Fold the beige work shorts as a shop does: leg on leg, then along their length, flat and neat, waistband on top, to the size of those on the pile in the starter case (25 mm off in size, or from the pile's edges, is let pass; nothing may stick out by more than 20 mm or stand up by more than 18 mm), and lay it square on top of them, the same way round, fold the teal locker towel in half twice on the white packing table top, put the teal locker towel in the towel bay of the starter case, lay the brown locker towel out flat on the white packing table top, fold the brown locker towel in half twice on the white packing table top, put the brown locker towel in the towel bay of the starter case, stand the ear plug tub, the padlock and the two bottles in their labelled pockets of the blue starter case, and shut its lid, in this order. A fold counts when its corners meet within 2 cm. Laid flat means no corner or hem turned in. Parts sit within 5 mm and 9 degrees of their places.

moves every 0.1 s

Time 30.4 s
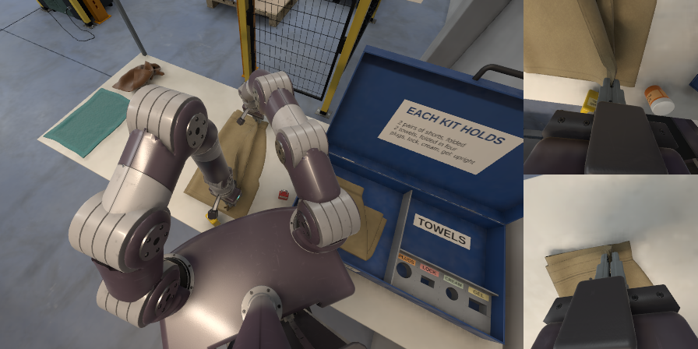C564 R496692417514596526588500453007e506593351 L470687311500600499588500453005e466560301 E480564

R502504499 L512520493
R501503499 L510519494
R501503499 L508516495
R501502499 L506512496
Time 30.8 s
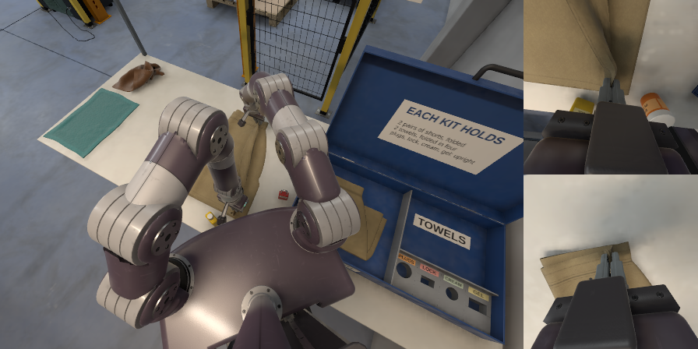C564 R496694417514596526588500453007e506594352 L474695309500600500588500453005e472568304 E480564

R500501499 L504507497
hold
hold
hold
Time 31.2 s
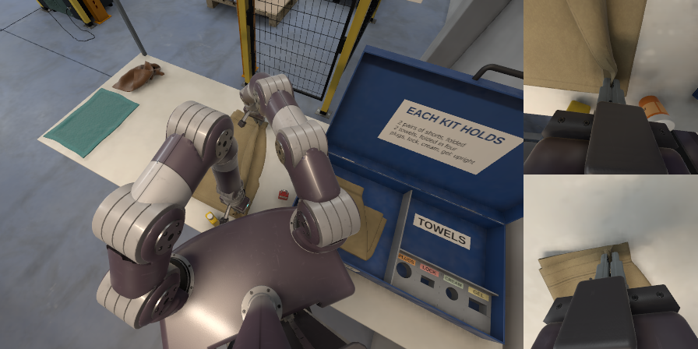C564 R497695417514596526588500453007e506595352 L475697308500600500588500453005e473570304 E480564

hold
hold
L499500498
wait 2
L499500499
hold
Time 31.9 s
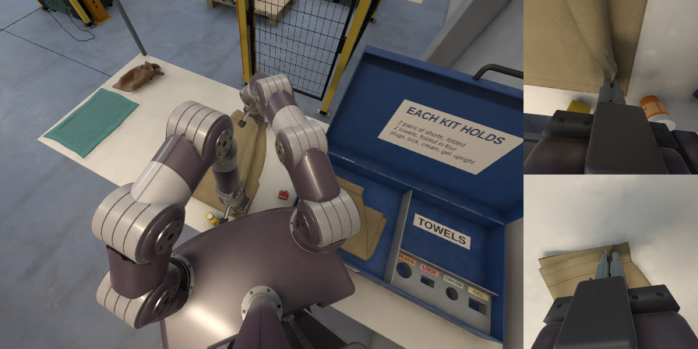C564 R497695417514596526588500453007e506595352 L475698308500600500588500453005e473570304 E480564

R500499499500500500505 L499500499500500500510
R501499500 L500500498500500500503
R502500500 L500500497500500500496
R502500500 L501501496
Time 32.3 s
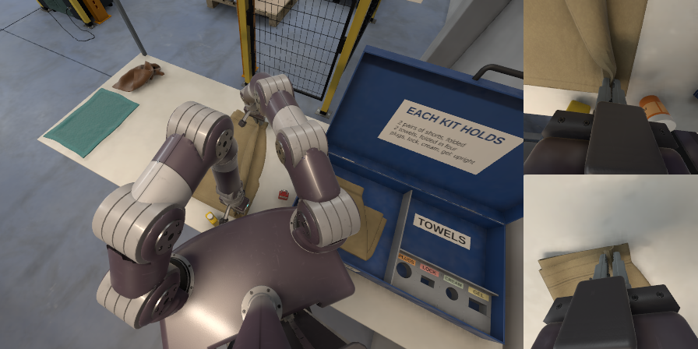C564 R497695417514596526588500453012e507595352 L475698308500600500588500453011e473570304 E480564

R502500499500500500511 L502501496500500500510
R503499498 L503500496
R504499497501500500508 L503499496500500500509
R505498496 L505499496
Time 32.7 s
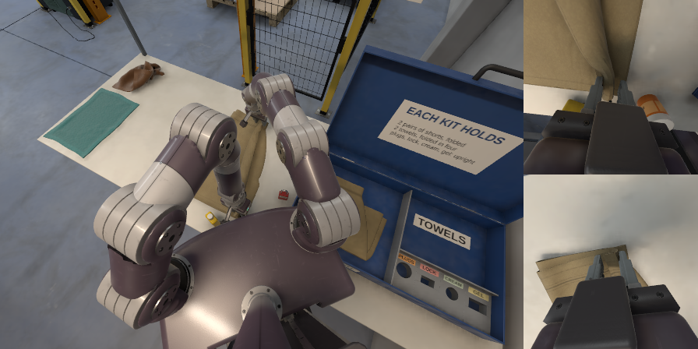C564 R498695417513596526588500453031e507594352 L476698306500600500588500453030e475570303 E480564

R506498495500500500509 L506499495500500499508
R507497494 L507498495
R508498494 L507498495
R505498496 L505499496
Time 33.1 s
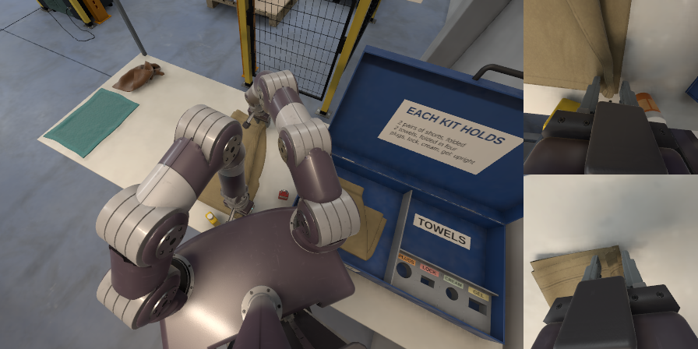C564 R502695415513596526588501453040e509592352 L479698305500600499588499453038e477570302 E480564

hold
hold
hold
hold
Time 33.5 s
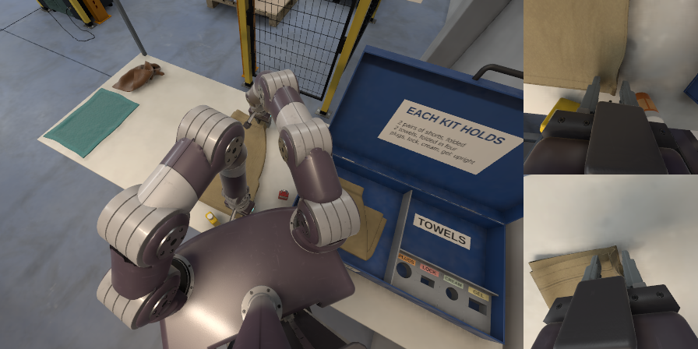C564 R502695415513596526588500453040e509591352 L480698305501600499588499453038e478570302 E480564

hold
R499498499
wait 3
R501501498 L500501499
R502502497 L501503499
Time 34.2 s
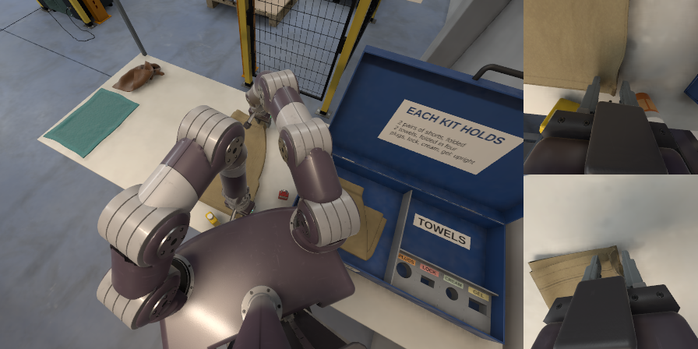C564 R502695414513596526588500453040e509592352 L480698305501600499588499453038e478570302 E480564

R504503496 L503504498
R505503495 L504504498
R506503495 L504503498
R506502495 L504502498
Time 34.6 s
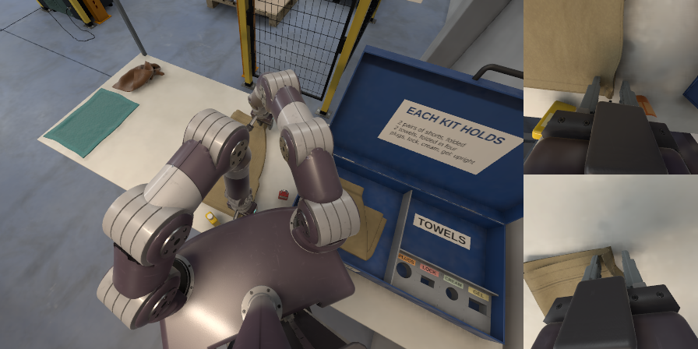C564 R504697413513596526588500453040e510592352 L482700304500600499588499453038e480572302 E480564

R507501495 L505501498
R508500495 L506501498
R508500495 L507501498
R507500495 L506500498
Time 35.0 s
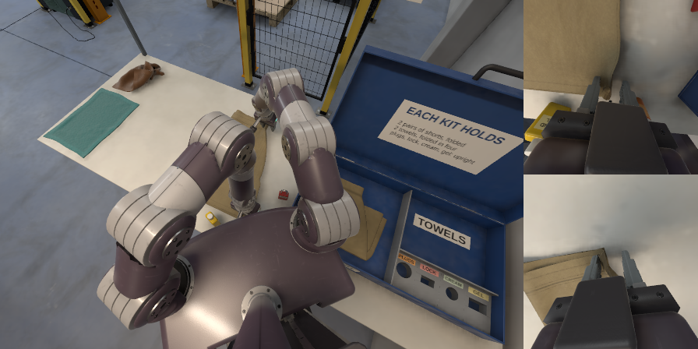C564 R508698411513596526588501453040e512590352 L485700304500600500588500453038e482573301 E480564

R506500495 L505500497
R505500496 L504501497
L502500498
L500500499
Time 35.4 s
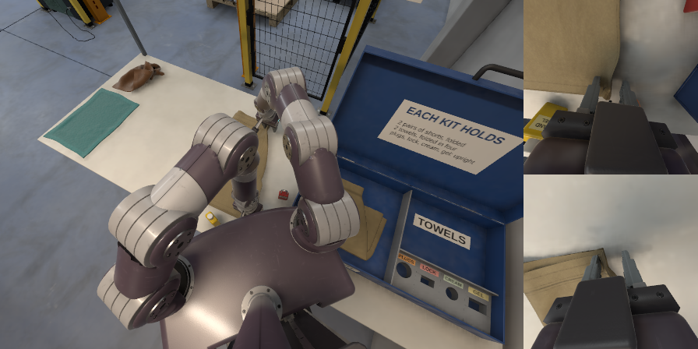C564 R509698410513596526588501453040e513590352 L486700304500600500588500453038e484573300 E480564

hold
hold
R500499498
R500494498e500495501 L499495499e501496502
R500486499e499488501 L499487499e501487502
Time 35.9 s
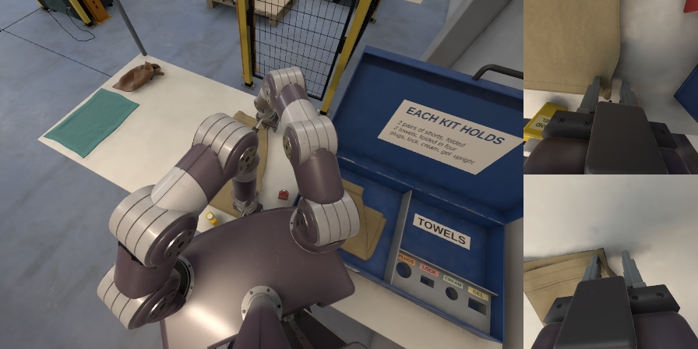C564 R510698410513596526588500453040e513590352 L486701304500600499588499453038e484573300 E480564

R500479499e500481501 L499480499e501481501
R499477498e500479500 L499478498e501478501
R499478499e500481500 L499479498e501480501
R499485499e500488501 L500486499e500487499
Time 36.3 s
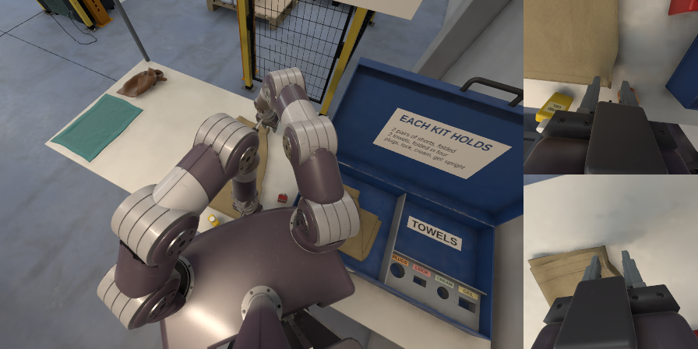C564 R509699410513596526588500453040e513590352 L486701303500600499588499453038e484574300 E480564

Le499495499
hold
hold
hold
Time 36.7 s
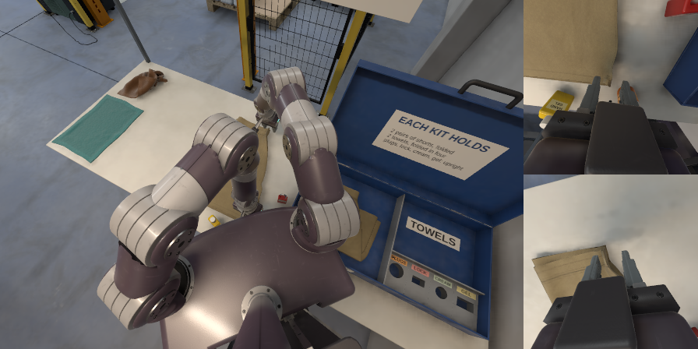C564 R509698410513596526588500453040e513590352 L486701303501600499588499453038e484573300 E480564

hold
hold
R500499499
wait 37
R498499501500500500491 L496500498501500500492
R496500504500500500482 L494500497501500500483
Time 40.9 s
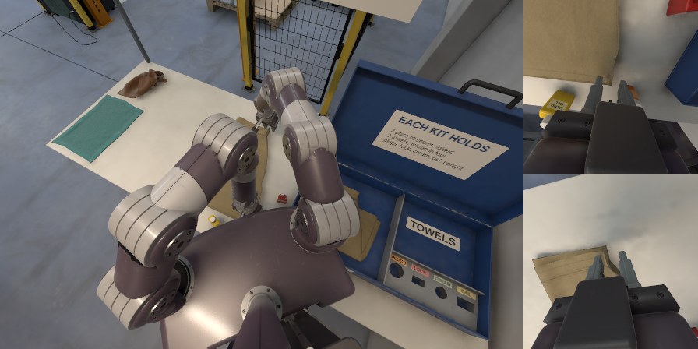C564 R509698411513596526588500453022e513590352 L485701303500600500588500453021e483573300 E480564

R495500505 L494501498500500500500
R495500505500500500491 L494502498500500500492
R497501504 L494502498
R498502503501500500494 L495503497500500500494
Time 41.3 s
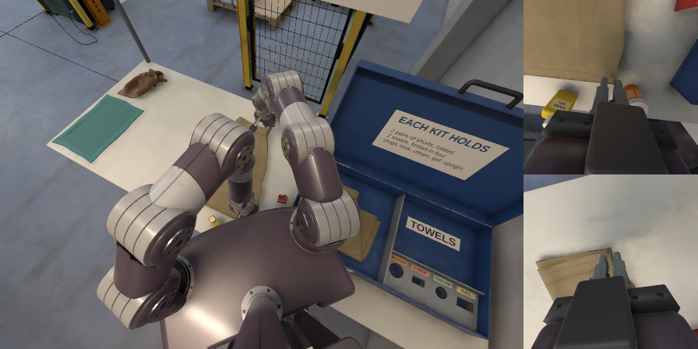C564 R508699413514596526588500453004e512593353 L483702303501600500588500453003e482574301 E480564

R498502501 L497504497
R498502501 L498504498
R499504501 L498505498
R500506499 L499508498
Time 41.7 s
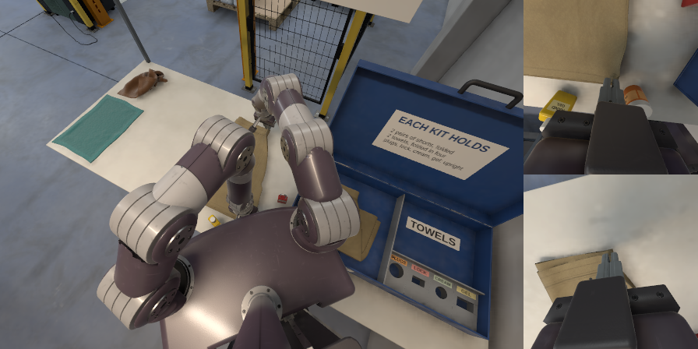C564 R507701414514596526588500453004e512595353 L482704302500600500588500453003e482576302 E480564

R501507499 L499510498
R501508499 L500510498
R501508498 L500510498
R501508498500500500497 L500508498
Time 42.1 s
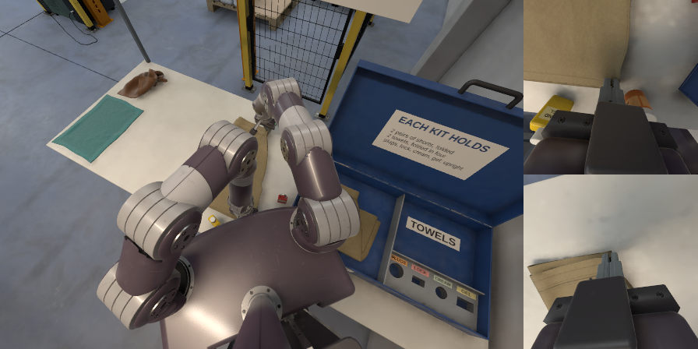C564 R508705414513596526588500453004e512598353 L482709302500600500588500453003e483581303 E480564

R502508498 L500507498
R502508497500500500505 L501506498
R503508497 L501506498
R503507498 L501505499500500500497
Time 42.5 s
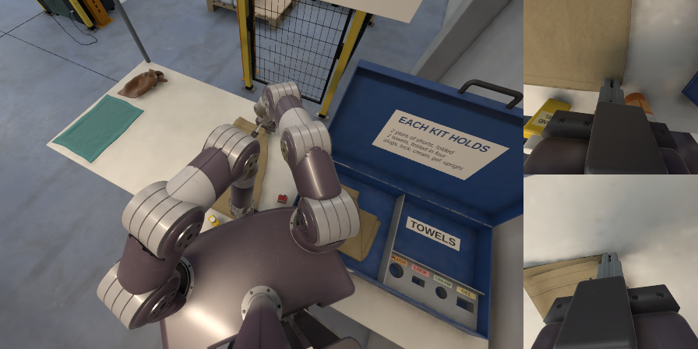C564 R509709413513596526588500453003e513602354 L483712301500600500588500453004e484584303 E480564

R501504498 L500503499
R500502498 L500503498500500500507
hold
hold
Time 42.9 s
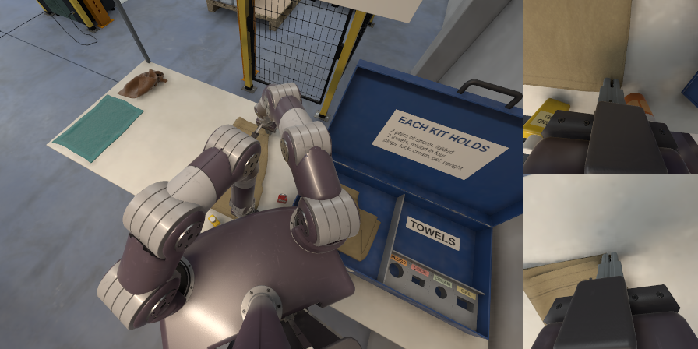C563 R509710414513596526588501453003e513603354 L483712302500600500588500453004e485584304 E480564

L499503499500500500497
hold
L499503499500500499507
hold
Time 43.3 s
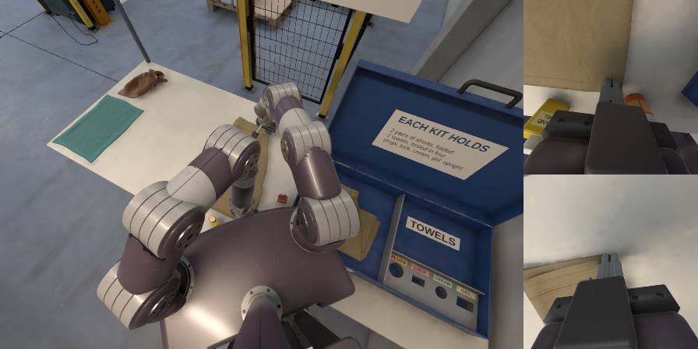C563 R509710414513596526588501453003e513602354 L483712302500600500588500453003e484584304 E480564

hold
hold
R500501498500500499507 L499503499500500500506
hold
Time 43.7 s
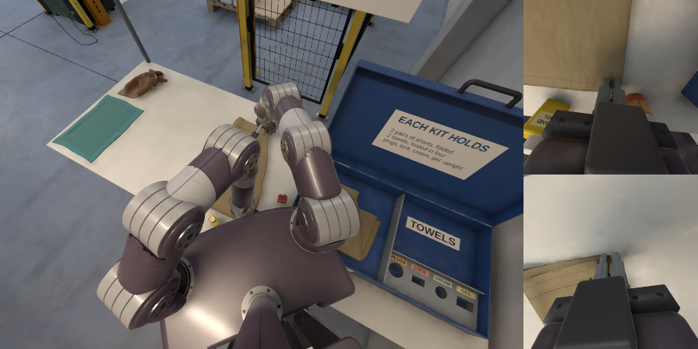C563 R509710414514595526588501453010e513602354 L483712302500600500588500453008e484584304 E480564

hold
hold
R500501498500500500508 L499503499500500500508
hold
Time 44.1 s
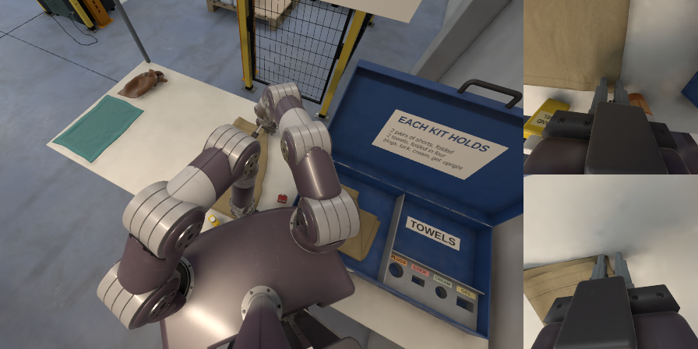C563 R509710414513595527588501453018e513602354 L483712302500600500588500453015e484584304 E480564

hold
hold
R500496499 L498497499
R500491499 L498492500
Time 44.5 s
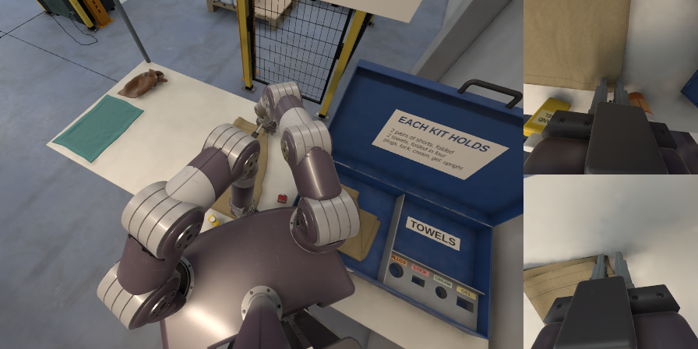C564 R509709413513596526588501453018e513602354 L483711302500600500588500453016e484584303 E480564

R498486499 L498488501
R497482498 L498485502
R496480497 L496484505
R495482495 L494485508
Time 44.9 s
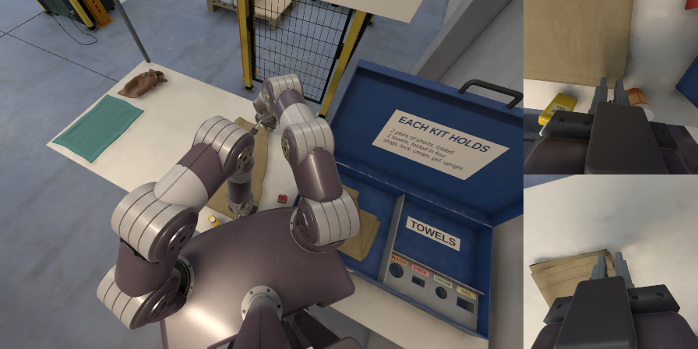C564 R508702413513595527588501453018e512595353 L482705304500600500588500453016e482578303 E480564

R494485495 L492489509
R494489496 L493492509
R496493497 L496495505
hold
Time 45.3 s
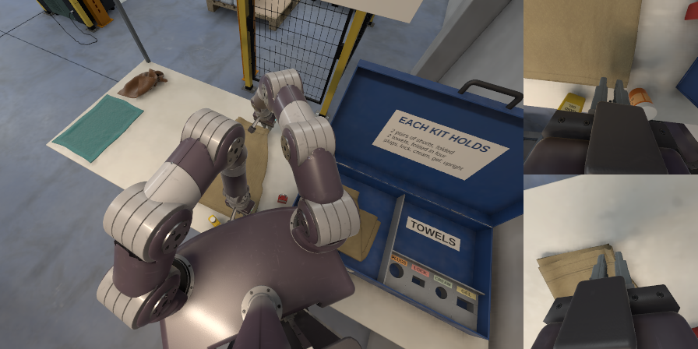C564 R507698411514595526588501453018e511591352 L480702307500600499588499453016e478574304 E480564

hold
hold
R498497495499497499500 L497498501501502500500
R496495492498494499503 L494495504501503500503
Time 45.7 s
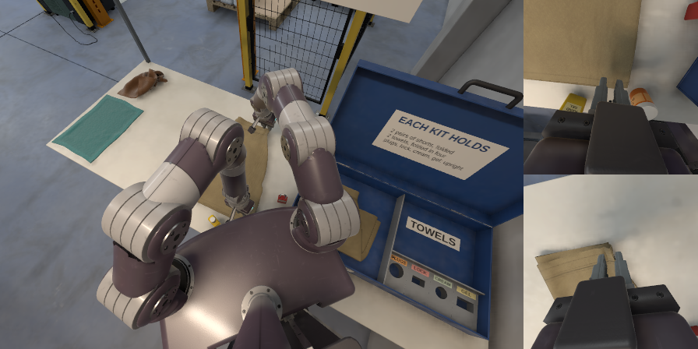C564 R506697410513596526590499456018e511590351 L479701307500600500587500451016e477574304 E480564

R495494489498492499500 L491494505500503500500
R496494487497491499500 L490493505500503500503
R495492487497490499500e500495498 L490492506500504500500e491493506
R495492486497489499500 L489492507500504501500
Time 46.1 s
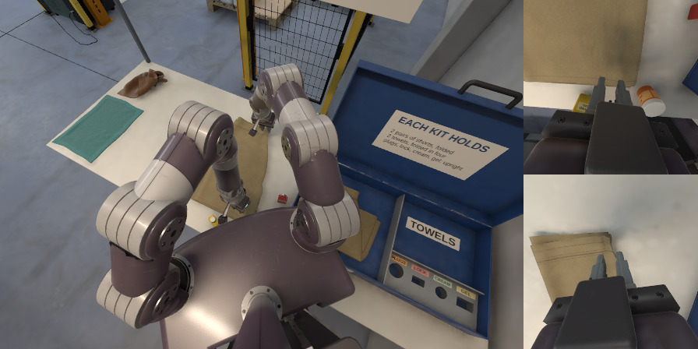C564 R504695406511596524595497469021e511586350 L475699311500600500585499447022e473572306 E480564

R495492484496488499500 L488492507500505501500
R494492483496487499504 L487491507501505500505
R494491483496486499500 L486491507501505500500
R494491482496486498500 L485491507500505501504
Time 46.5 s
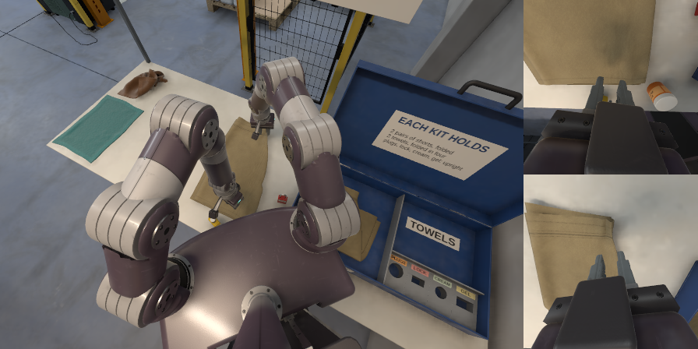C564 R502692399508598521599494490025e510581347 L469695314500600500580500440031e467568306 E480564

R495491481496486498500 L484491508500506501500
R495492480495485498503 L483491509501506501500e483494496
R495492480495485498500 L482491508500506501500e482494497
R495492479495484499500 L482491508500506500506
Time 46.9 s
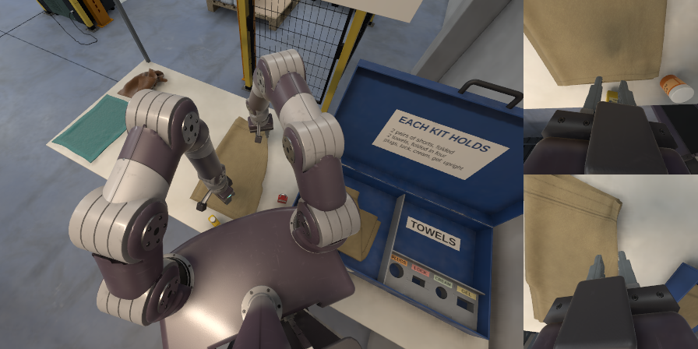C564 R500688390507598516599491513028e509575344 L462691318500600500574500433037e460565306 E480564

R495492479495484499500 L482491508500506500500
R495493480495484498507 L481491507500507500503
R495493479496484499500 L481491506500507500500
R495493479497484500504 L480492505500507501503
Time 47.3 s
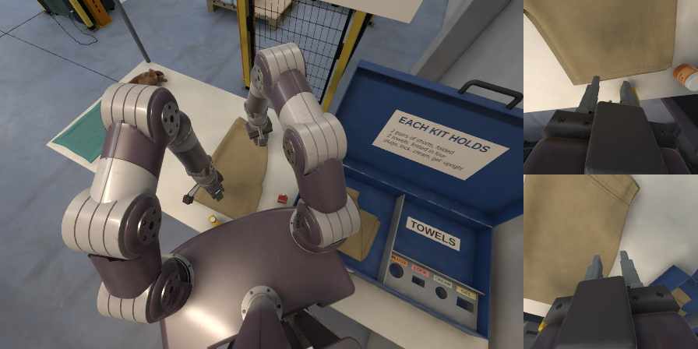C564 R497685382505599512592490538039e508569341 L454688321500600500567500426043e453562307 E480564

R497494479497484500500 L480492505500507501500
R498494479496483500503 L480492504500507500503
R497494480496484501500 L480492503500506500500
R497495480497485501504 L480493504501506501500
